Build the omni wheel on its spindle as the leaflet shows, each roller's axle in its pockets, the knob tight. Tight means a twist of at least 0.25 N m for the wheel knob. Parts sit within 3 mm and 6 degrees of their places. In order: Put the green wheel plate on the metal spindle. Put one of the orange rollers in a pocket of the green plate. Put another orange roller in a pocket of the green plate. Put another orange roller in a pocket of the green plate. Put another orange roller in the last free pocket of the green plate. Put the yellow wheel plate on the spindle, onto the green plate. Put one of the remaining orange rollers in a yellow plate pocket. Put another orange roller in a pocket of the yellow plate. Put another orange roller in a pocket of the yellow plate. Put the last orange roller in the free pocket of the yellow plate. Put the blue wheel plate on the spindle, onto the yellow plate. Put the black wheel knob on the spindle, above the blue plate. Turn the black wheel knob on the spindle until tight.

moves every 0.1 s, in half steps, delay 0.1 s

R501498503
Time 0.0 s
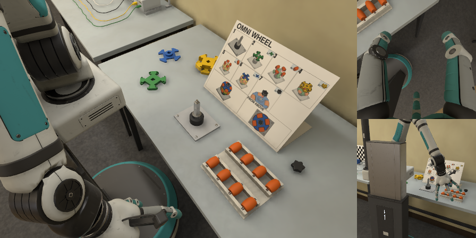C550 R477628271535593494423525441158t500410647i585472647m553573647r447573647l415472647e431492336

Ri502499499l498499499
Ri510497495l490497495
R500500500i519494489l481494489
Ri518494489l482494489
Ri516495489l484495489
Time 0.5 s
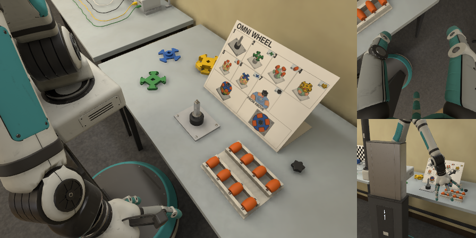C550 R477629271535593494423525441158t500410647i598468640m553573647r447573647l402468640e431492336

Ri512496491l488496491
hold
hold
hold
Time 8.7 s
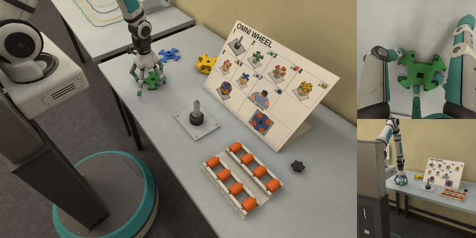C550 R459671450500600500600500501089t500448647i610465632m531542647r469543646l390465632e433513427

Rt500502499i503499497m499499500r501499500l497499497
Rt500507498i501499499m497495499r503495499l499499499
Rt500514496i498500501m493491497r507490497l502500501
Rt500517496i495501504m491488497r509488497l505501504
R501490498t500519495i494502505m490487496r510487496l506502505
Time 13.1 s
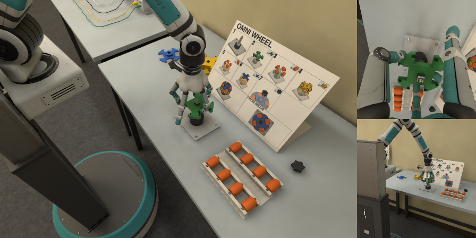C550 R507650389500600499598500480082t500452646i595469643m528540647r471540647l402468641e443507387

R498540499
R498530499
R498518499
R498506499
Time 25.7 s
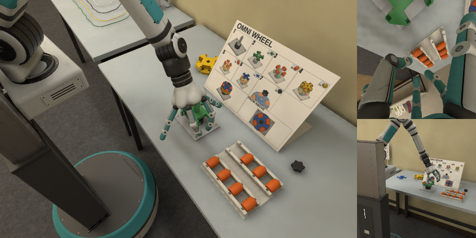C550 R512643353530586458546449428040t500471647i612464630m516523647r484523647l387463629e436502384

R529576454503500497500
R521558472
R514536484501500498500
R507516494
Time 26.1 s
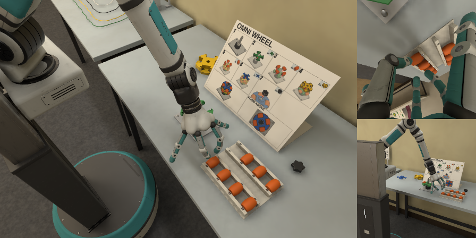C550 R518657344531586460546450427040t500471647i612464630m516523647r484523647l387463629e449513377

hold
hold
hold
R497498501
R498500499
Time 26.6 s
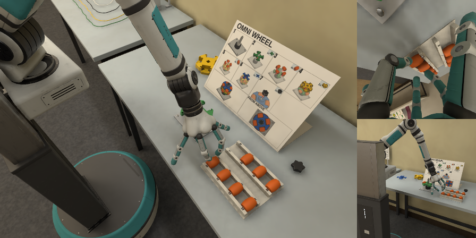C550 R519659344531586460546450427040t500471647i612464630m516523647r484523647l387463629e451515376

R502510496
R506520492
R508530486
R509534484500502500500
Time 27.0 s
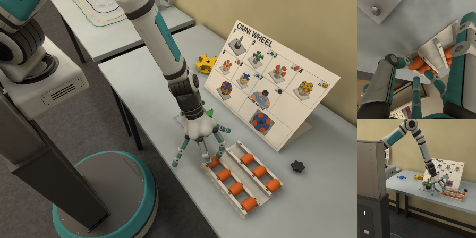C550 R520662343531586460546450427040t500471647i612464630m516523647r484523647l387463629e452517375

R508526486
R506514492
R502506496
R498500499
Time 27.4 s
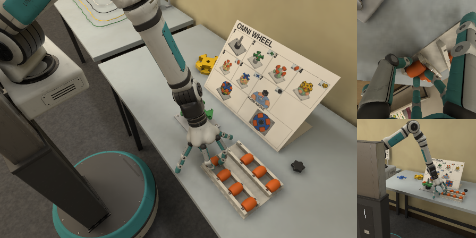C550 R522667340530586460545450426040t500471647i612464630m516523647r484523647l387463629e456522373

hold
Rt500501500
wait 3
R497498501
hold
hold
R497496501
hold
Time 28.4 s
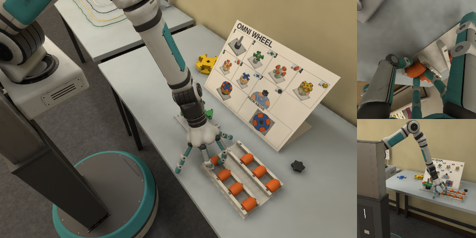C550 R521667340531586460545450426040t500472647i612464630m516523647r484523647l387463629e456522373

Rt500505500m498496500r502497500
Rt500506500m497495500r504494500
Rt500506500m497495500r506492500
Rt500506499m496495499r503495499
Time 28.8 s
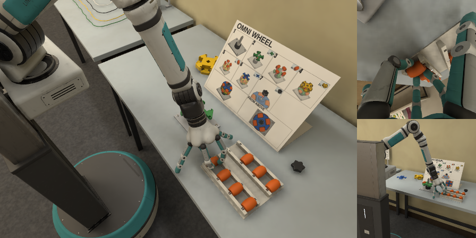C550 R521667340531586460545450426032t500477647i612464630m514520647r486520647l387463629e456522373

Rt500504498m498497498r501498498
Rt500507496i499500501m497495497r503495496l503501503
R498500499t500510495i496501504m495493496r505493496l506502505
Rt500510495i493502506m495493496r505492496l506502505
R498488499i493502506l506502505
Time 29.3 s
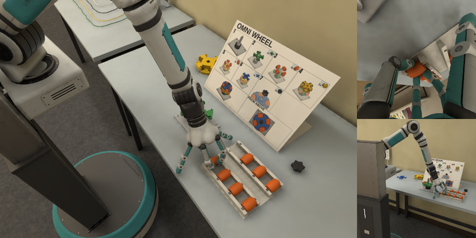C550 R521667340531586460545450426030t500478647i610464632m513519647r486519647l391465633e456522373

R497470501500498500500i494502505l506502505
R495438502503486499500i494502504l506502505
R491406505504466500500l506502504
R486394516505450498500i497501502l506502504
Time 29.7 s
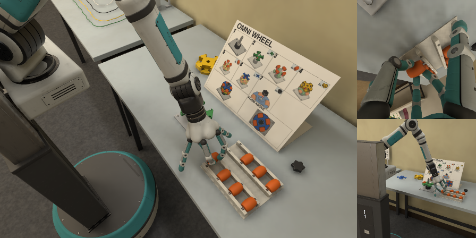C550 R521658341534587464551451429029t500478647i601467639m513519647r486519647l398467638e452517374

R477406532503440497500i495502503l506502504
R473420541503434499500i494502504l506502504
R474442539502442501500
R481472529502462501500
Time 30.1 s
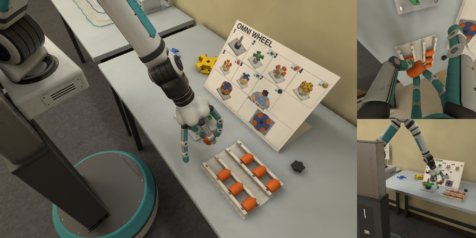C550 R517639348547587483576451457029t500478647i596469642m513519647r486519647l405469643e434502373

R486494522502476501500
R487500520501480498500
R487498520501480498500
R487496520502478496500
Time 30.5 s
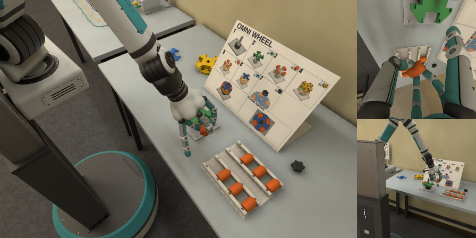C550 R514637353548588493583452472029t500478647i594469643m513519647r486519647l407470644e429499374

R487496520501478498500
R487498520500480500500
R485500524500476500500
R474510545502456496500
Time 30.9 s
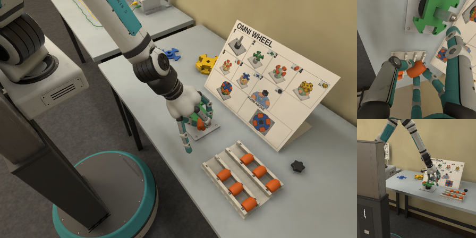C550 R512637358549587501586452485029t500478647i594469643m513519647r486519647l407470644e427498374

R461520568504436495500
R457532577508428492500
R456542577510432491500
R465548559510448493500t500509496m497492496l499500499
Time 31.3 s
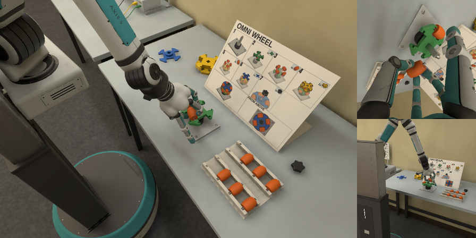C550 R504642373547584526582448522029t500478647i594469643m513519647r486519647l407470644e428499372

R479548539508466497500
R489538519505480498500
R495524507504490500500l502500501
R497512501502496501500
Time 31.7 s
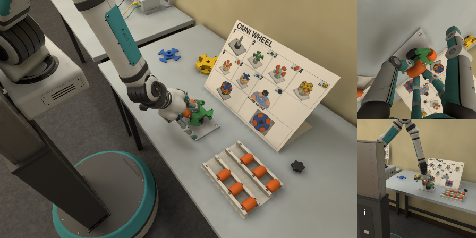C550 R500651381541582540574444538029t500478647i594469643m514518647r487519647l406470643e437505368

hold
hold
R498502499500502500500
R498506499502504501500
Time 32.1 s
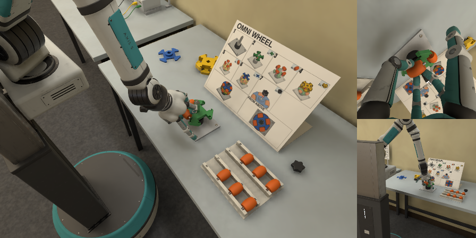C550 R500652381540582541574444538029t500478647i594469643m514518647r487519647l408470644e439506367

R499508497
R499508497500502500500
R500506500495502496500m496494497r504492496
R498506504490500493500
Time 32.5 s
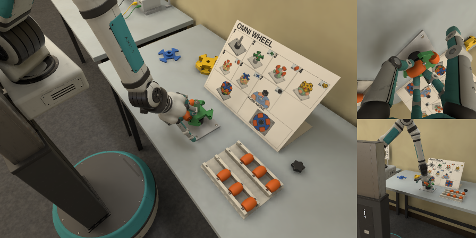C550 R500654380541582541574444537029t500478647i594469643m514518647r487519647l408470644e440508367

R496506505488500493500
R494508504488500493500
R497508503
R497510501
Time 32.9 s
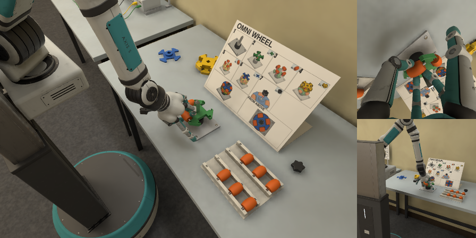C550 R500656381545582534571443541029t500478647i594469643m513519647r486519647l408470644e441508369

R498506499
R498504499
hold
hold
